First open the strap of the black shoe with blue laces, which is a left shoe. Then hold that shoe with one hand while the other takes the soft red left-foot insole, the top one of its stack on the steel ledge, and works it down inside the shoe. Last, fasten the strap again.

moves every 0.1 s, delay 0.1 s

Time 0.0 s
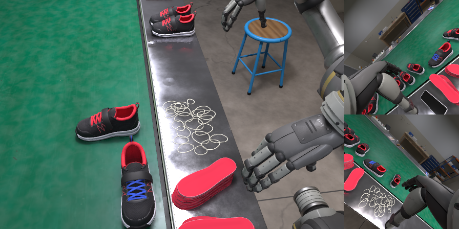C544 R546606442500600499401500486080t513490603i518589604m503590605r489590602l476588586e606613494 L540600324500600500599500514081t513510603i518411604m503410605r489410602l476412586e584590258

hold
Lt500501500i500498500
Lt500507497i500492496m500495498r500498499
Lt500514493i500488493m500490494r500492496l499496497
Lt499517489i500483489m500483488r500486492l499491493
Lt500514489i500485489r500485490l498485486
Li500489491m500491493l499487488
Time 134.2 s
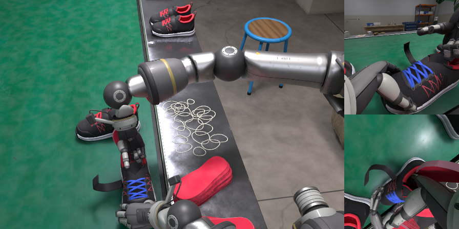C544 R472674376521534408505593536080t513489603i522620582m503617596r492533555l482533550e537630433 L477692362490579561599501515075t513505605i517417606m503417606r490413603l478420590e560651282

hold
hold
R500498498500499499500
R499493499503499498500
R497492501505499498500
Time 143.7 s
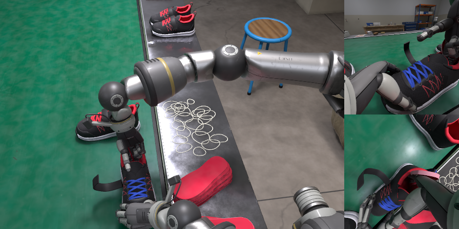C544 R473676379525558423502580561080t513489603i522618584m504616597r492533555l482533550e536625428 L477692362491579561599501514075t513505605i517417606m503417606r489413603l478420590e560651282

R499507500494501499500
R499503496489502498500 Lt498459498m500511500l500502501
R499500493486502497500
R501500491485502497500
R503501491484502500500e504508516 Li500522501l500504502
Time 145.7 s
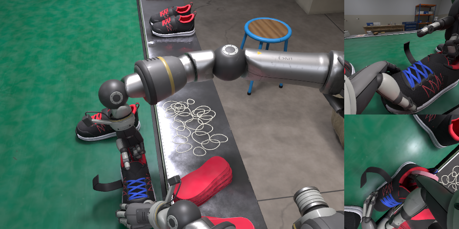C544 R472674379525554420503582557080t513489603i522619583m504616597r492533555l482533550e536625428 L477692362491579561599501514075t513505605i518418606m503417606r489413603l478420590e560651282

R499511503501500500500
R499507500494501499500
R499501496489502498500
R500500493486502497500
R500499492485502498500
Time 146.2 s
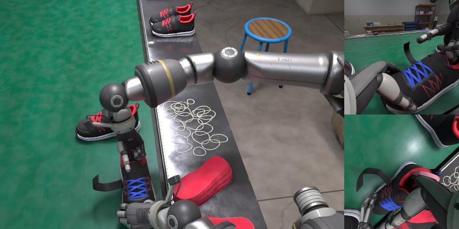C544 R472676378525550417505585553080t513489603i521620583m504617596r492533555l482533550e536627428 L477692362491579561599501514075t513505605i518418606m503417606r489413603l478420590e560651282

R503500491484502500500e504507517
R505500491485502502500
R504502493489501502500 Lr501503500
hold
hold
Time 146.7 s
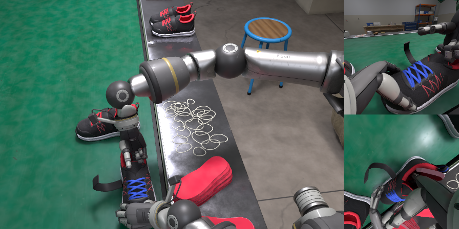C544 R473674376521534408504593536080t513489603i521624578m504616596r492533555l482533550e538629436 L478692362491579561599501514075t513505605i518417606m503417606r489413603l478420590e560651282

hold
R500498496498500498500
R499493497501499497500
R498492501504499498500
R498496504507499499500
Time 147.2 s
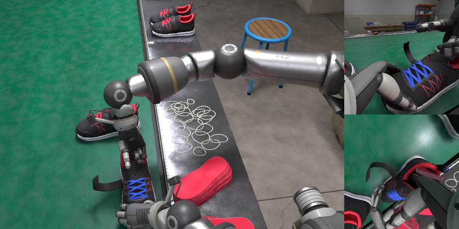C544 R473672375523536410506592538080t513489603i522619583m504616596r492533555l482533550e537629434 L477692362491578561599500514075t513505605i518418606m503417606r490413602l478420590e560651282

R498500505509498499500
R498503504511498500500 Lt499459498i499521502r501504501
R499507506513498501500
R499511508514497502500
R499512506509498501500
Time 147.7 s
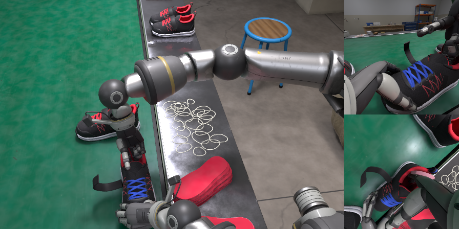C544 R473674379525554420503582557080t513489603i522619583m504616596r492533555l482533550e536625429 L477692362491579561599501514075t513505605i518417606m503417606r490413602l478420590e560651282

R499511503501500500500
R499507500494502499500
R499502496489502498500
R500500493486502497500
R501499492485502498500
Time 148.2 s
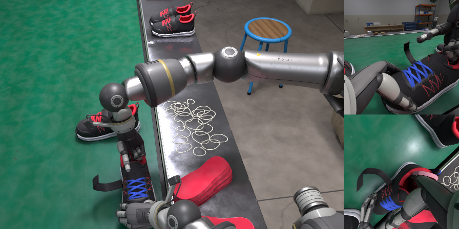C544 R472676378525550417505585552080t513489603i522619583m504617596r492533555l482533550e536627428 L477692362491579561599501514075t513505605i518417606m503417606r490413602l478420590e560651282

R503499492485502500500
R504500491485502502500
R503501493489501502500
Re502501507
R500502498
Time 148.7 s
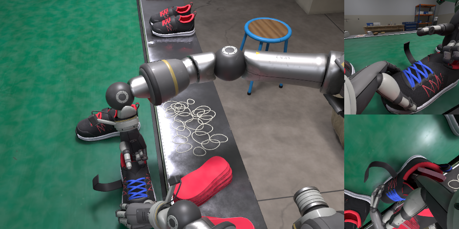C544 R474674375522532408505594534080t513489603i522620583m504617596r492533555l482533550e538631435 L477692362491579561599501514075t513505605i518417606m503417606r490413602l478420590e560651282

hold
R500501499499500500500
R499496500501500499500
R498491501503500498500
R497493502506499499500
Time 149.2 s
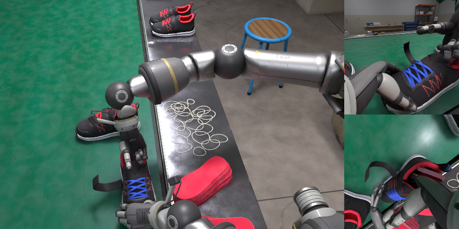C544 R473673375522533408506593535080t513489603i522619583m504616596r492533555l482533550e538630436 L477692362491579561599501514075t513505605i518417606m503417606r490413602l478420590e560651282

R498499503509498499500
R498501504510498499500
R498502505511499500500
R499507507513498501500
R499510508514497502500
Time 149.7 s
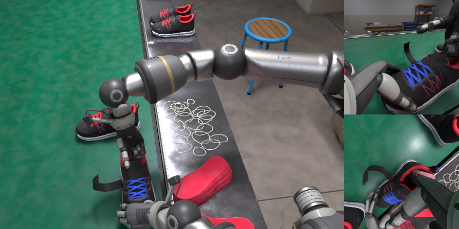C544 R473673378525550417505585552080t513489603i522619583m504616596r492533555l482533550e536626430 L477692362491579561599501514075t513505605i518417606m503417606r490413602l478420590e560651282

R499511506509498502500
R499511503501500501500
R499507500494502499500
R499502496489502497500
R500499493486502497500
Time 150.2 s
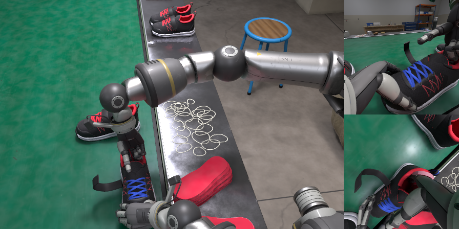C544 R472677379525554420504583556080t513489603i521619584m504616596r492533555l482533550e536626428 L477692362491579561599501514075t513505605i518417606m503417606r490413602l478420590e560651282

R501499491485502498500
R503500491485502500500
R505500491485502502500e506507521
R504501494489501502500
hold
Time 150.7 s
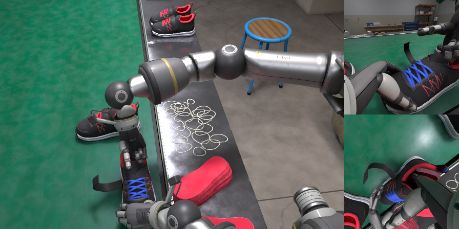C544 R473674376521534408505593536080t513489603i521622580m504616596r492533555l482533550e538630435 L477692362491579561599501514075t513505605i518417606m503417606r490413602l478420590e560651282

Lt497459498i499522501m501511500r499504501l501504501
R499502500
R499501500
R498496501501500499500 Ll500501501
R498491502504500498500
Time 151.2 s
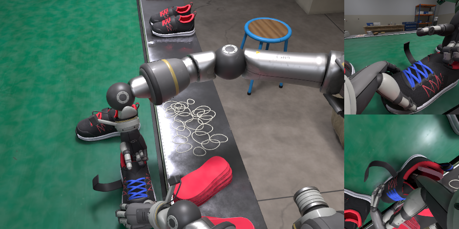C544 R474674375522532408505594534080t513489603i522619583m504616596r492533555l482533550e538630436 L477692362491579561599501514075t513505605i517417606m504417606r489413603l478420589e560651282

R498493502507499499500
R498498503509498499500
R497501504509498499500
R497502504510498500500 Li499521501m500511500r501504501l500503501
R499507507514498502500
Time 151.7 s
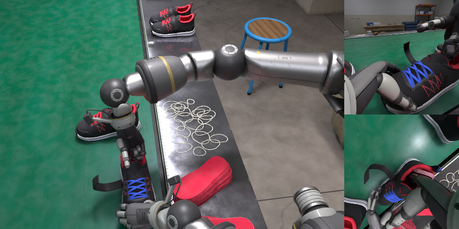C544 R473673377525545414506588548080t513489603i522619583m504616596r492533555l482533550e536627430 L477692362491579561599501514075t513505605i517417606m504417606r489413603l478419589e560651282

R499510508515497503500
R499511506
R499511503501500500500
R499507500494502498500
R499502496489502497500
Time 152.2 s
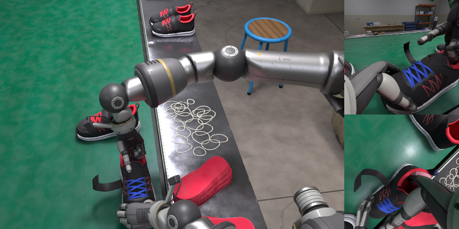C544 R473677379525557422502580560080t513489603i521618584m504616597r492533555l482533550e536625428 L477692362491579561599501514075t513505605i517417606m504417606r489413603l478420589e560651282

R500500493486502497500
R501500491485502498500
R503500490484502500500
R505500490484502502500e506507524
R504501493489501502500
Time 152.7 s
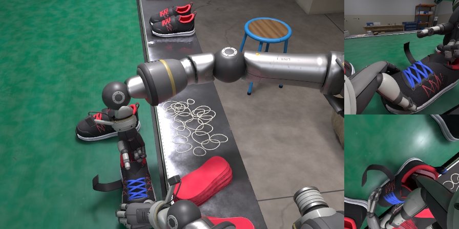C544 R473675376523537410506592540080t513489603i522619583m503619594r492533555l482533550e537630432 L477692362491579561599501514075t513505605i517417606m504417606r489413603l478420589e560651282

hold
hold
R500503498
R500502498
R499497499500500499500 Lt498460498
R498492500502500498500
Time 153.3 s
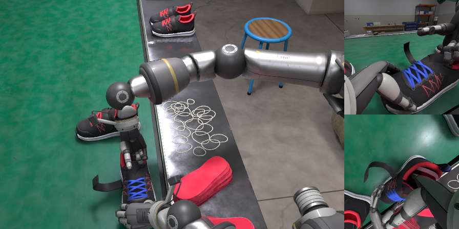C544 R474674375522533408504594535080t513489603i521620582m503616596r492533555l482533550e538630436 L477692362491579561599501514075t513505605i517417606m504417606r489413603l478420589e560651282

R498492501505499498500
R498498503508499499500
R498501504510499500500
R498502505511498500500
R499506507513497501500
